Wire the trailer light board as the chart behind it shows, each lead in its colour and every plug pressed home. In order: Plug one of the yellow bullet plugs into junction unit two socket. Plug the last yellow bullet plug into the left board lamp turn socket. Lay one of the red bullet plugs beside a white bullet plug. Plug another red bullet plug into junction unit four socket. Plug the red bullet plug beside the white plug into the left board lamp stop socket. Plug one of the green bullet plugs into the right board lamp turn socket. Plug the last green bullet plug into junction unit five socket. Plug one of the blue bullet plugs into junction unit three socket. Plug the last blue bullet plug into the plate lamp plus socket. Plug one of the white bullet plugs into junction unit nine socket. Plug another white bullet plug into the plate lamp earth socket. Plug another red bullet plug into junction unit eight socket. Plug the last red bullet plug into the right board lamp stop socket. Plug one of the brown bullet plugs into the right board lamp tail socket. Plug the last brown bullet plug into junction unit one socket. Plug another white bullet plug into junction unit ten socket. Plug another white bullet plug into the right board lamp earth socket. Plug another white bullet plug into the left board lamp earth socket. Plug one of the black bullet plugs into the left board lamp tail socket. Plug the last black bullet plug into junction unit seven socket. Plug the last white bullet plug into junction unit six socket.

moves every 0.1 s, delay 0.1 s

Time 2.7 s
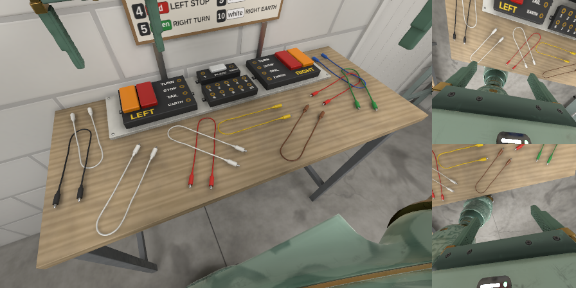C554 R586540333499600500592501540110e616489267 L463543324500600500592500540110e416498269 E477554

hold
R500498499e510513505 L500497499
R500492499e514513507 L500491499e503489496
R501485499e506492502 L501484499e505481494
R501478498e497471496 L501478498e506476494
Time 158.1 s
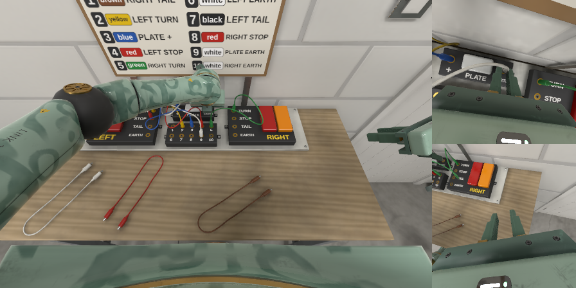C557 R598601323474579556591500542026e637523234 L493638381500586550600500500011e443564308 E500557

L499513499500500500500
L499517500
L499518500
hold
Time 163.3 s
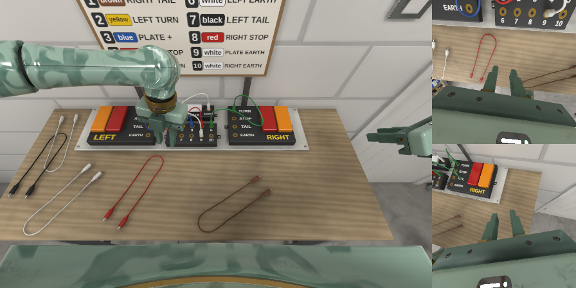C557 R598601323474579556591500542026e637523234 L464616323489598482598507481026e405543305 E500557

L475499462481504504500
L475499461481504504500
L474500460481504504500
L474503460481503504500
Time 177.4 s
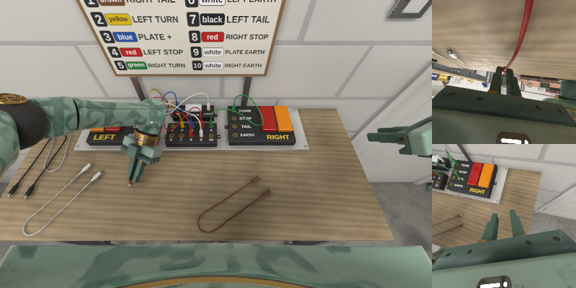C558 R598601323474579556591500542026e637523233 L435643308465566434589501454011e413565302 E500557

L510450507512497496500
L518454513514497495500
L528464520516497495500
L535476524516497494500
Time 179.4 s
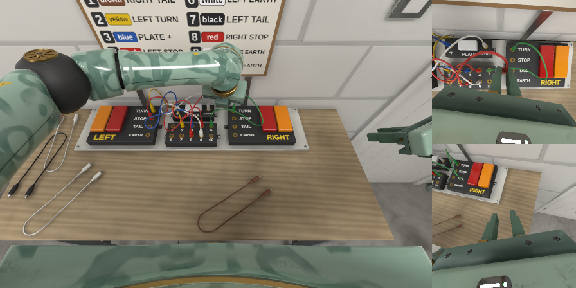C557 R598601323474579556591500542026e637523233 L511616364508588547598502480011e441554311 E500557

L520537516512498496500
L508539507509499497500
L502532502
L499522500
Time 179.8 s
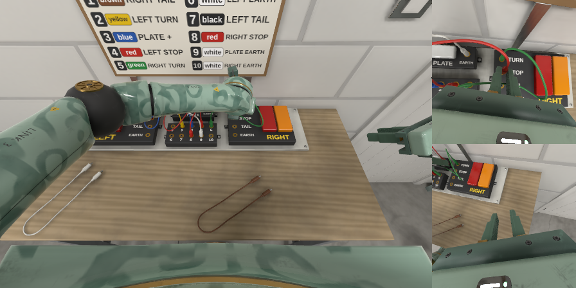C557 R598601323474579556591500542026e637523233 L518631368511580558598499482011e449564307 E500557

L499512499
L499505499
hold
hold
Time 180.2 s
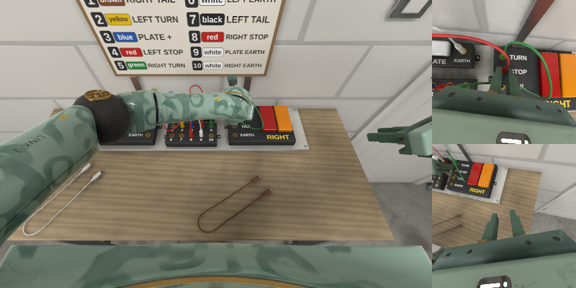C557 R598601323474579556591500542026e637523233 L518634368511580558598499482011e449566306 E500557

hold
L500500500
hold
hold
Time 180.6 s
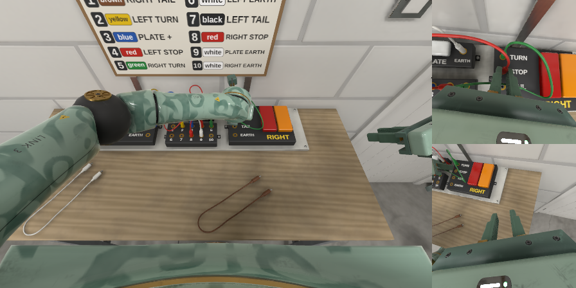C557 R598601323474579556591500542026e637523233 L517635368511580558598500482011e450566306 E500557

L499502500
L499505501
L500507501
L500508500
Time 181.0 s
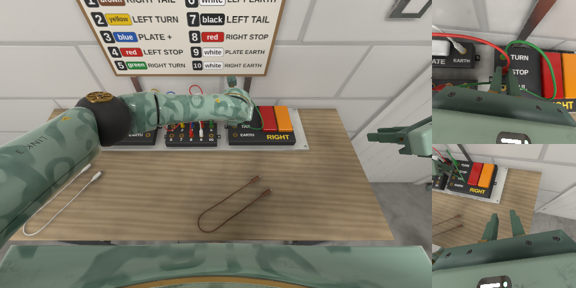C557 R598601323474579556591500542026e637523233 L517636369511581558598500482011e450567306 E500557

L500510499
L499513499
L499515499
L499516500
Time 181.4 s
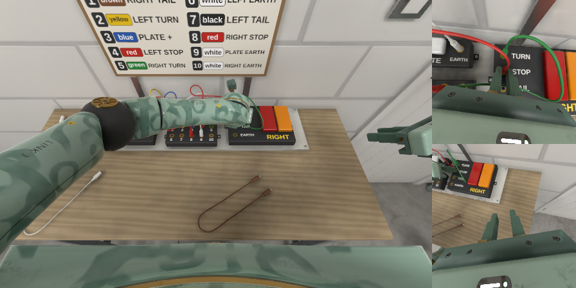C557 R598601323474579556591500542026e637523234 L518640369511579560598499482011e452569305 E500557

L499515500
hold
hold
L499514499
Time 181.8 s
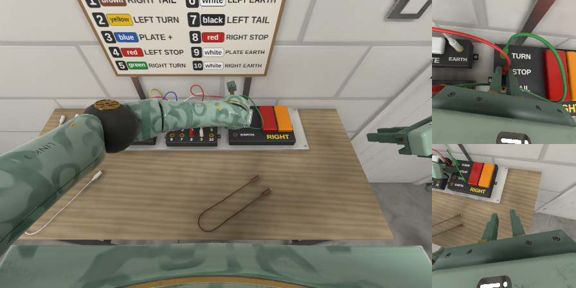C557 R599601323474579556591500542026e637523234 L518640370512579561598499482011e452570305 E500557

hold
L499513499
L499506499e503497501
L499500499
L499499499
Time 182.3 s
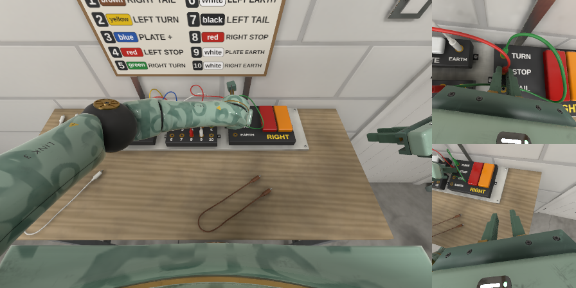C557 R598601323474579556591500542026e637523234 L518640369511579560598499482011e452569305 E500557

hold
hold
hold
L500498499500499500515
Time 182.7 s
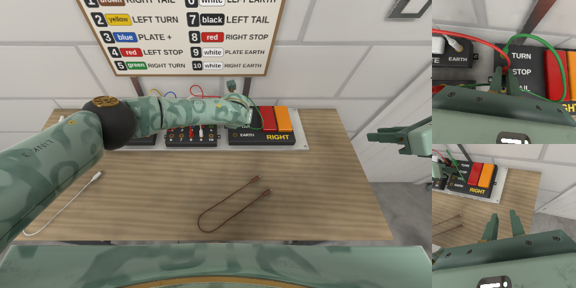C557 R598601323474579556591500542026e637523233 L517640369511580559598499482011e451568305 E500557

hold
hold
L499500500
hold
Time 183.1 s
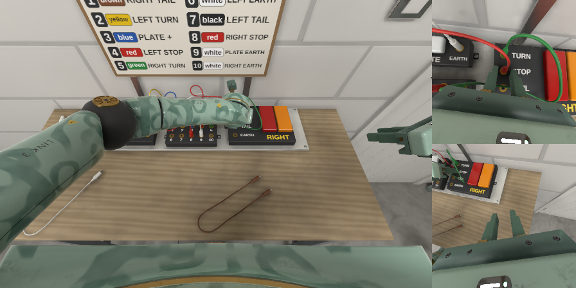C557 R598601323474579556591500542026e637523234 L518639369511580559599499483026e452568305 E500557

hold
hold
R489503497499497496500 L499487492
R479507495498494492500 L497473485
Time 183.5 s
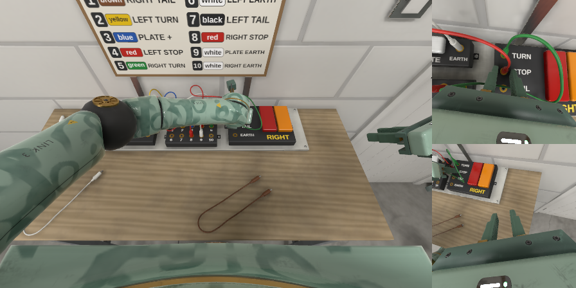C557 R598601323474579556591500542026e637523233 L517640369511580559599499483026e452568305 E500557

R473509495497492489500 L492463479500501500500
R472509495496490487500 L487458476e469479510
R473509495496490486500 L479460475500501500500e464478508
R476508494496490486500 L470466475500502501500e458481504
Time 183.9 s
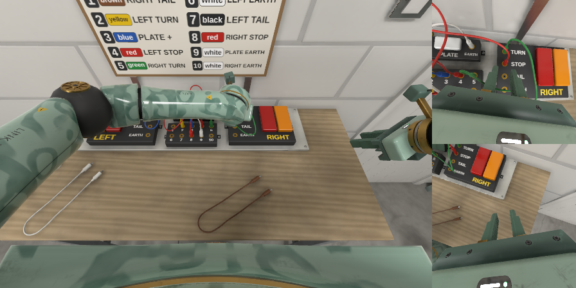C557 R586605321482586548583487555026e638537241 L513623359512580559598499482026e436559309 E500557

R477507494495490486500 L460474477500503501500e452484499
R478507495495490485500 L455482480500503500500e449486494
R480507496496489485500 L451488483500503500500
R481507495496489486500 L449492485500503500500
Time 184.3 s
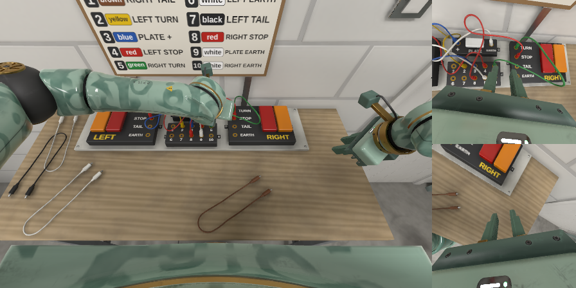C557 R578608318493591541571476566026e636550248 L498613350514580559598499478026e420554308 E500557

R482506495495490485500 L449493485500503500500
R482506495495490485500 L448494485500504501500
R483506496496490486500 L449494486500504501500e451488469
R483506496496490485500 L449494485500504500500e452488463
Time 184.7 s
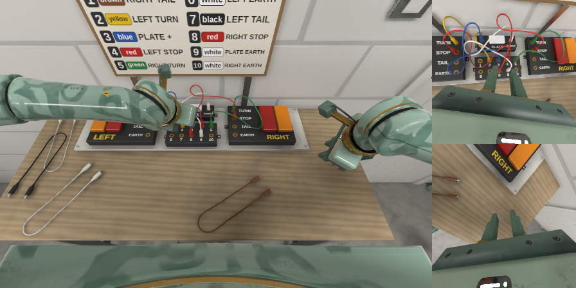C557 R569612316508593535550466580026e626567263 L473609343517580558596500472026e391550295 E500557

R484505496495490485500 L449494485500504500500e454488458
R484505496495489485500 L448494485500503500500
R484504497496489486500 L449494486500503500500
R483504497496490486500e476496534 L449494485500504500500
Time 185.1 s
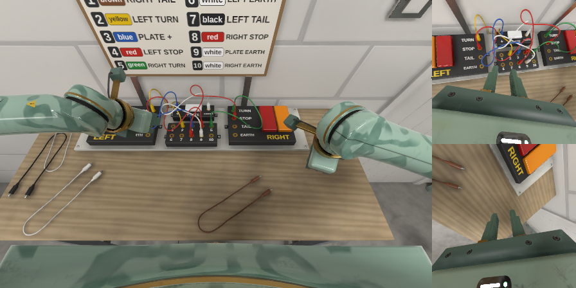C557 R561614314523592531528463589026e615573276 L451606337521579557594499467026e372545274 E500557

R483505497496490485500e475485539 L449494485500504500500
R483504497496489486500e473478540 L450494485500503500500
R483505497495490486500e470475540 L450494485500503500500
R484505496495490486500e464473538 L450494485500503500500
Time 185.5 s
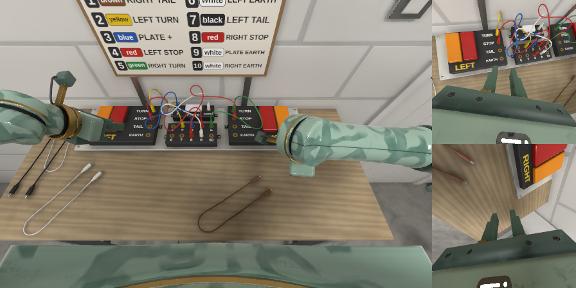C557 R554617313538587531505465593026e603564294 L428604330524579556592499462026e362540249 E500557

R483505496496490486500e460474534 L451494486500503500500
R483506496496490486500e455476530 L454494487
R482506497495490486500e452479525 L464495490500502501500
R482507498495490486500e450483520 L476497493
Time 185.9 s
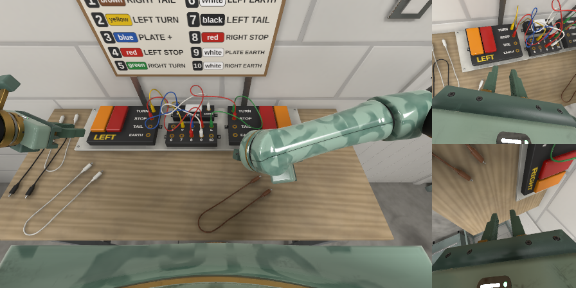C557 R547619312550580533486471594026e588556305 L409602325526579556591499459026e361538233 E500557

R481510498495490486500e449490514 L488498497
R481512497495490487500e453499507 L496499499
R481514497495489486500e456508502
R482518497496489486500
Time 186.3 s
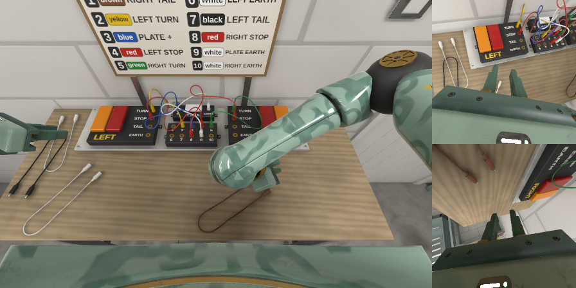C557 R538624311563569537463485592026e561553311 L402601323526579556591500458026e361537228 E500557

R484523498496490487500
R487526499496491488500e468521491
R491524498497494492500e478518492
R495518499499497497500
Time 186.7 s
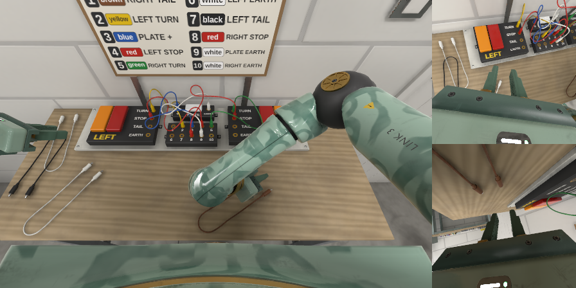C557 R532633310569559542450498586026e549559309 L402600323526579556591500458026e361537228 E500557

R498510499
R500504499
R500501500
R500500500
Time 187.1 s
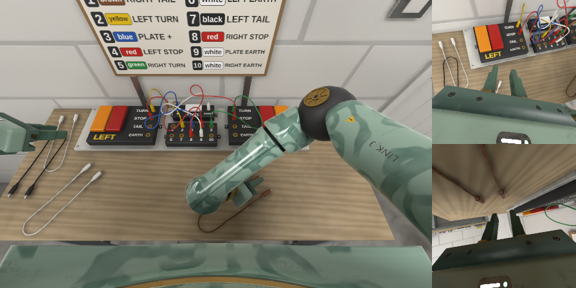C557 R530638309570557543447500585026e547564307 L402600323526579556591500458026e361537228 E500557

hold
hold
R502511503499499501500
R504521505498499502500
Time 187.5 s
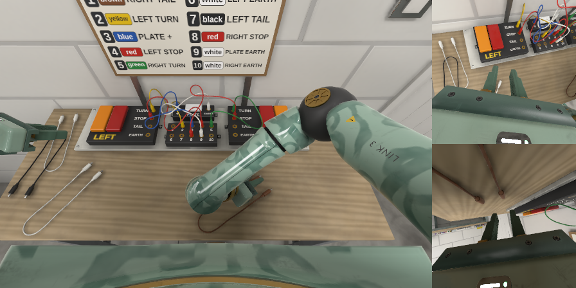C557 R530639310569558543447500585026e548566306 L402600323526579556591500458026e361537228 E500557

R505523504499499502500
R504521503e512522490
R502516501500499501500
R500510500
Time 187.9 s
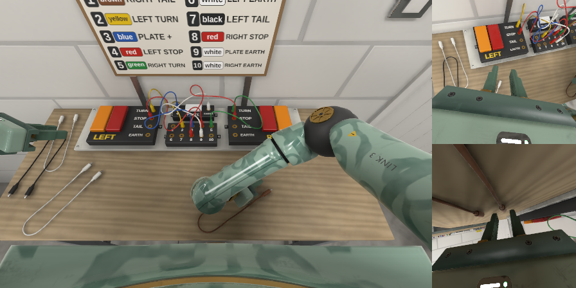C557 R532648312568560543447500585026e552574303 L402600323526579556591500458026e361537228 E500557

R500505500
hold
hold
R500503500500500501474
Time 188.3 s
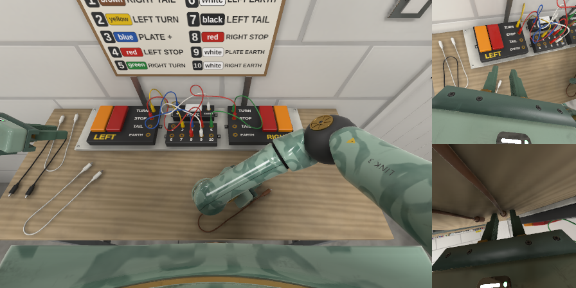C557 R532650312568559543446500584026e552576302 L402600323526579556591500458026e361537228 E500557

R500502500
R500502501500500502500
hold
hold
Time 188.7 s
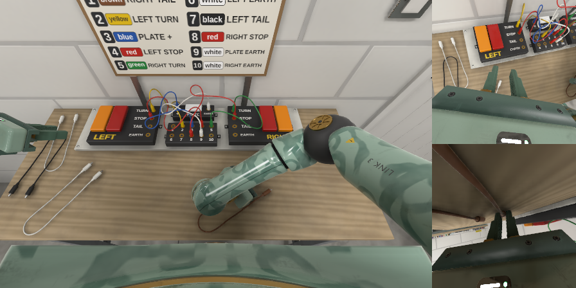C557 R532650312568559543446500584011e552576302 L402600323526579556591500458026e361537228 E500557

hold
hold
R500489501
R499477501500501503500
R499476502502506507500
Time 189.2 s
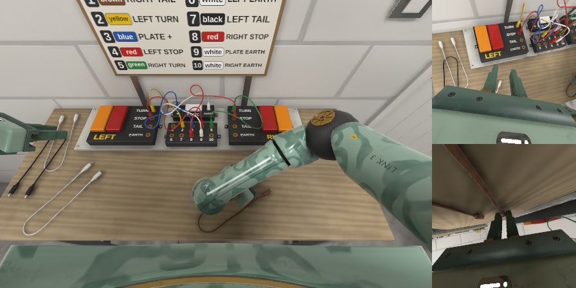C558 R532645312566561543446499584011e553571304 L402600323526579556591500458026e361537228 E500557

R499480503504510511500
R498485504504512512500
R498488506504512513500e517492503
R497490507505512514500
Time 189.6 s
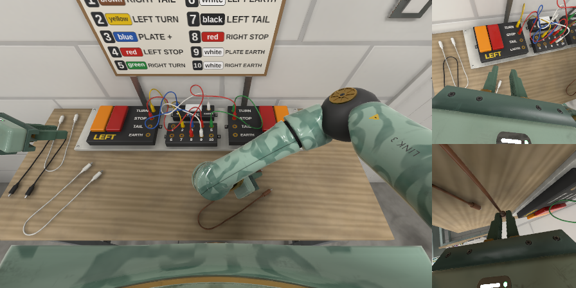C557 R531638314561570536463485592011e559565308 L402600323526579556591500458026e361537228 E500557

R497492507505511513500
R497493507505511513500
R497494508505511514500
R496495508504511514500
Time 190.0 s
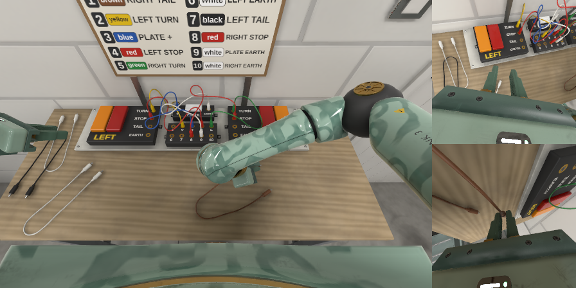C557 R529635317552580532484473595011e567563308 L402601323526579556591500458026e361537228 E500557

R496495508504512513500
R496495508505511513500
R496496508505511513500
R497496508504511513500e518505495
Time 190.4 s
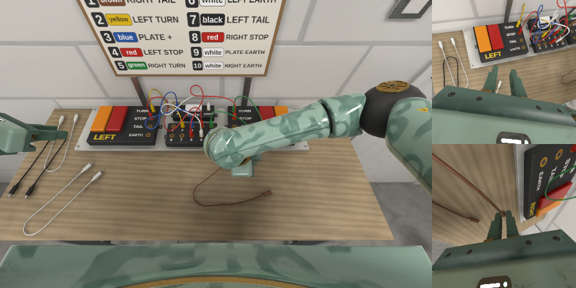C557 R527633321542586529505466594011e572562308 L402601323526579556591500458026e361537228 E500557

R497496508504511514500
R496497508505511514500
R496497509505511513500
R496496509505512513500
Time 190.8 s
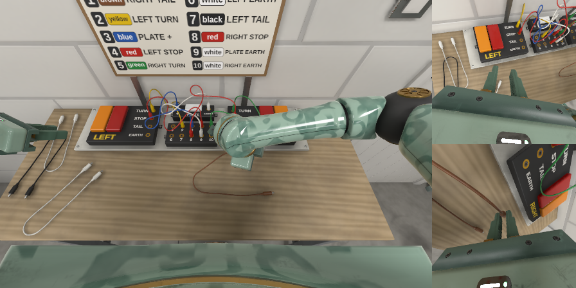C557 R525631325528591529528463589011e580564305 L402600323526579556591500458026e361537228 E500557

R496496509505511514500
R495497509505511514500
R496497510505512513500
R496496510505511513500
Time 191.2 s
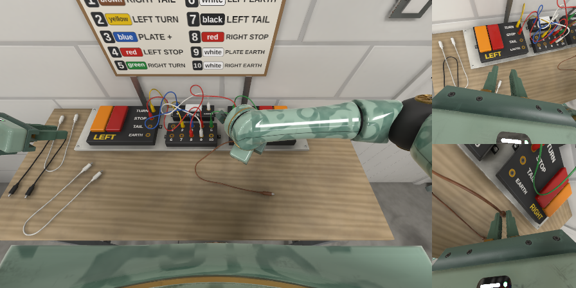C557 R523630330514594532554466577011e587566302 L402600323526579556591500458026e361537228 E500557

R495496510505511514500
R496497511505511514500
R496497511505511514500
R495497512505511514500
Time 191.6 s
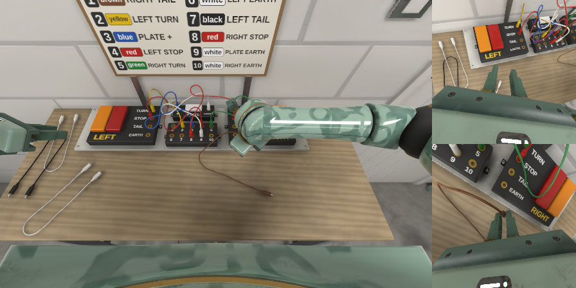C557 R521628335500593538573474564011e592568299 L402600323526579556591500458026e361537228 E500557

R495497512505511513500
R496497513505512513500
R496497514505511514500
R495499515505511514500
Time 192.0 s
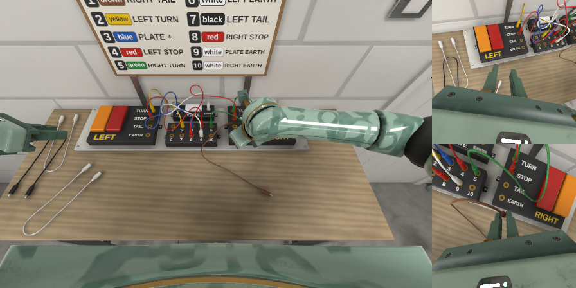C557 R519627340490589544585485550011e594570297 L402600323526579556591500458026e361537228 E500557

R495501517505511513500
R496507520504509510500
R496513524503506508500
R496515525
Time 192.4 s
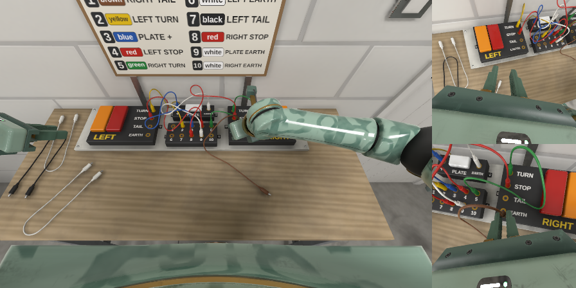C557 R517630350482583552594499535011e594575294 L402600323526579556591500458026e361537228 E500557

R497514524
R498508519500500500500
R499502513
R500500507
